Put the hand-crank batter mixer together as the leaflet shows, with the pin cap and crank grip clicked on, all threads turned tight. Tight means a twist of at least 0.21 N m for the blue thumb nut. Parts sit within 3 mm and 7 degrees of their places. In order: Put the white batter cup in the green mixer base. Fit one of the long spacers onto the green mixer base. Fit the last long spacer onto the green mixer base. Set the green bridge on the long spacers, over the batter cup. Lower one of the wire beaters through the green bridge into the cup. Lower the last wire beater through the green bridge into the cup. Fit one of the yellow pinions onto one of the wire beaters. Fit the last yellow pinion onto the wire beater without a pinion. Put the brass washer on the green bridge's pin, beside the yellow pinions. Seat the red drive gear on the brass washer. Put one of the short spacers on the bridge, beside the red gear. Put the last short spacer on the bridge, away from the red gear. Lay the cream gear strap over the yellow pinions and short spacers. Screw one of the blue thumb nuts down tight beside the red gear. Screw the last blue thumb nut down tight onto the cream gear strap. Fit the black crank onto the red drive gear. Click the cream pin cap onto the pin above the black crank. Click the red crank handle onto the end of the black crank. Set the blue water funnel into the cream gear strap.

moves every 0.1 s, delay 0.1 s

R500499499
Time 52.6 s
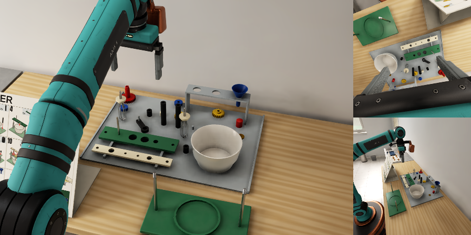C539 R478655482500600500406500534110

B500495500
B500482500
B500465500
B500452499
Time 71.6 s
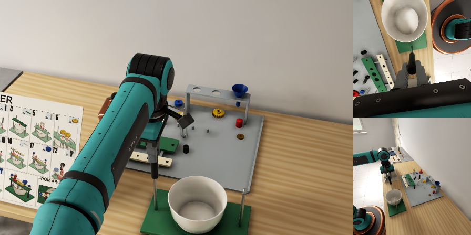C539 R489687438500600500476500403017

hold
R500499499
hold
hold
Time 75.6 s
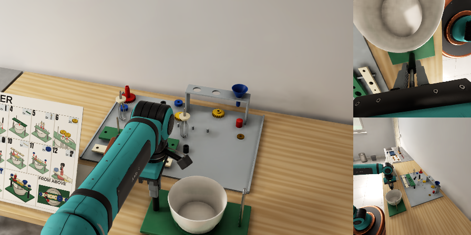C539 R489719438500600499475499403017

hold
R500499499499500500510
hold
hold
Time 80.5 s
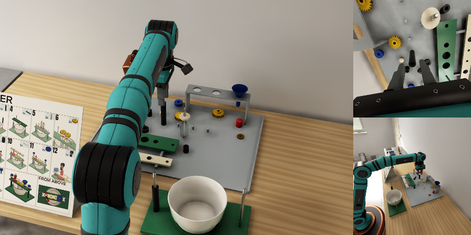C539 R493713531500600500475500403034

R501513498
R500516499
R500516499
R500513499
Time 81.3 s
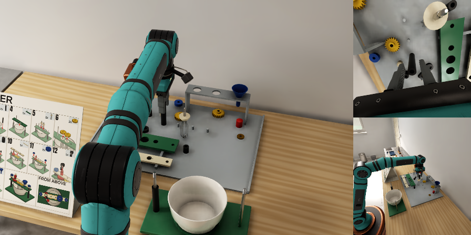C539 R493720530500600500475500403034

R500498499501500500479
hold
R500498499
hold
hold
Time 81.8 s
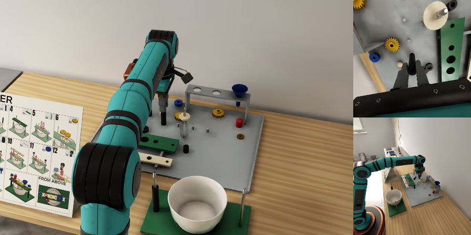C539 R493720530500600500475501403017

hold
R500491499
R500481499
R500465499
R501452498
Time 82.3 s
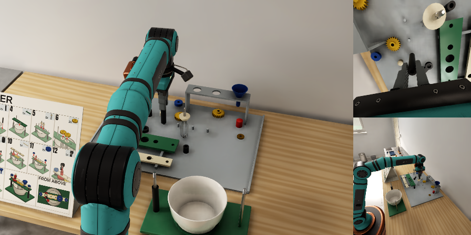C539 R493716530500600501475501403017

R504441493
R508438484
R515448468
R523462452
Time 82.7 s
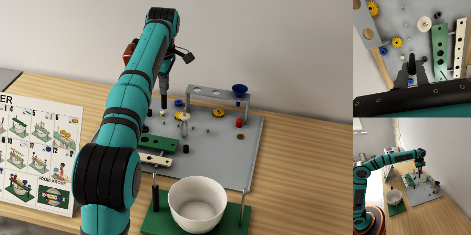C539 R495698527500600501476501403017

R529477440
R531484435
R532487434499500500500
R532488435
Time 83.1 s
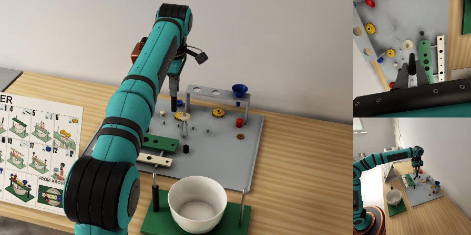C539 R504691507500600501476501403017

R532488435
R532488434
R532488434
R532488434
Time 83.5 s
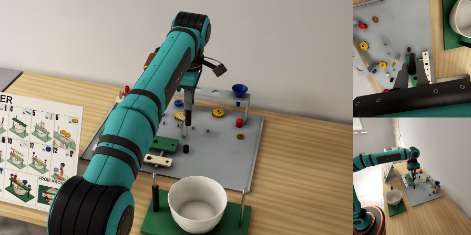C539 R514688486500600500476500403017

R532488434
R532488434
R531488434
R531488434
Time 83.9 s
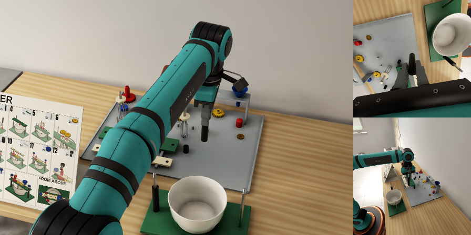C539 R523685468500600500476500403017

R531488434
R532488434
R532488435
R531488436
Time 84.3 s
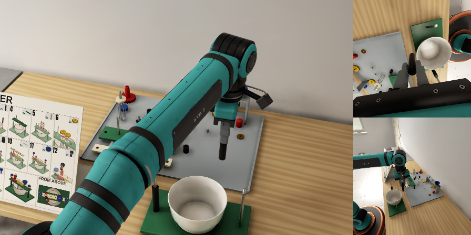C539 R533681446499600501476500403017

R529490440
R525493447
R517502463
R509510480
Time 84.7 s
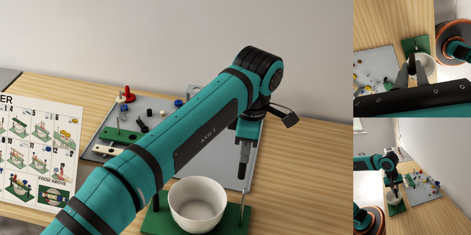C539 R542679428499600501476500403017

R503511493
hold
hold
hold
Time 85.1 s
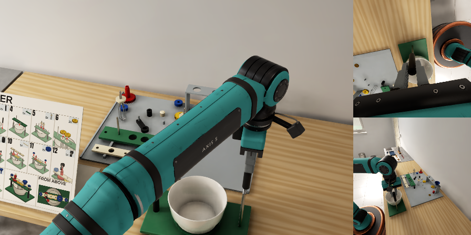C539 R544682425500600500476500403017

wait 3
R498499499
hold
hold
R498499499
R498501499
R498503498
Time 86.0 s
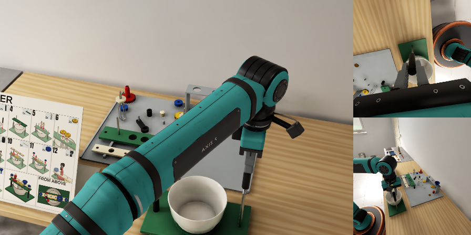C539 R544682425500600500476500403017

R498505498
R499505498
R499506499
R499505499
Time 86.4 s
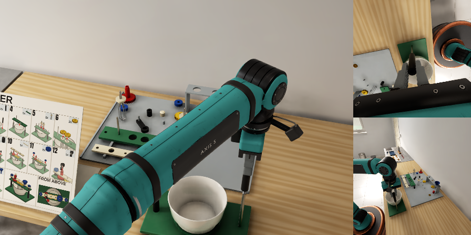C539 R543684424500600500476500403017

R499505499
R499505499
R499505499
R499506499
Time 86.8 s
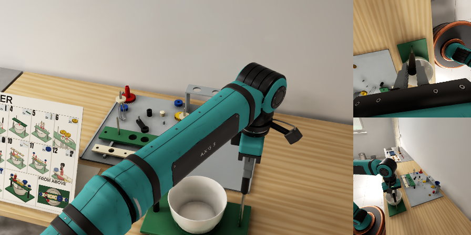C539 R543686424500600500476500403017

R499505499
R499504499
hold
R500501500
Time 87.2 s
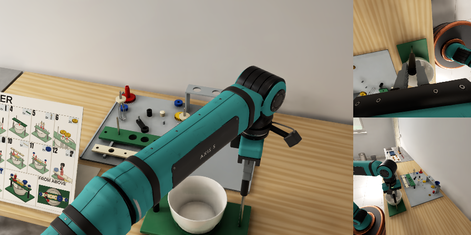C539 R543687424500600500476500403017

R499499499
hold
R499499499
hold
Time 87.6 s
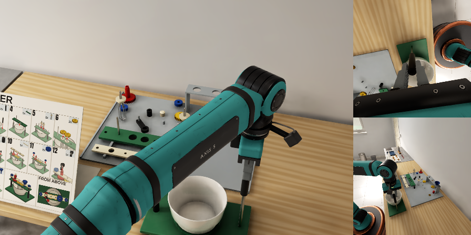C539 R543687424500600500476500403017

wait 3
R499500498
hold
R501500498
R501500499
R502500500
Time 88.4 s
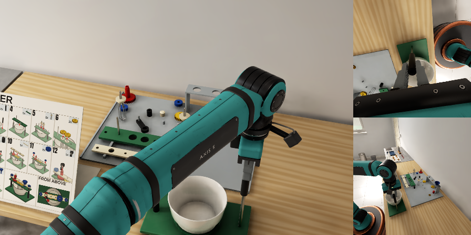C539 R543687424500600500476500403017

R500500501
R499500502500500500500
R497500501
R497500500
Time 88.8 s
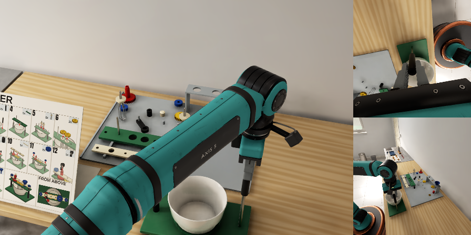C539 R544687424500600500476500403017

R497499498
R498499497
hold
R500499499
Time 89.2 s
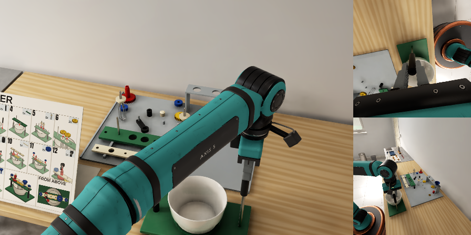C539 R543688424500600500476500403017

hold
hold
hold
hold
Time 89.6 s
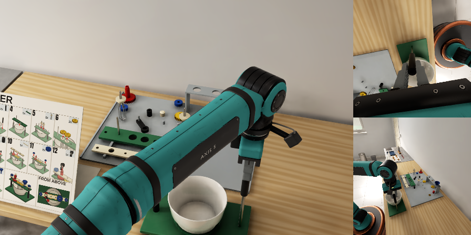C539 R543688424500600500476500403017

R499506499
R499513499
R499524499
R499530499
R499535499
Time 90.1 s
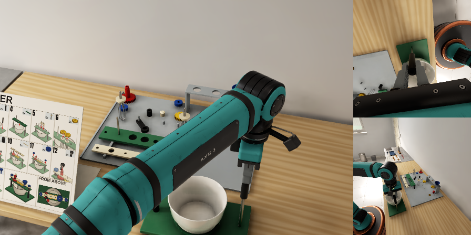C539 R543693424500600500476500403017

R499536499
R499536499
R499536499
R499536499
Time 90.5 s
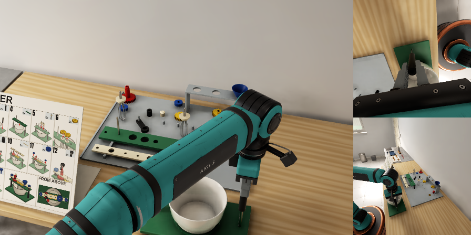C539 R543705424500600500476500403017

R500535499500500500500
R499530499
R499524499
R499514499
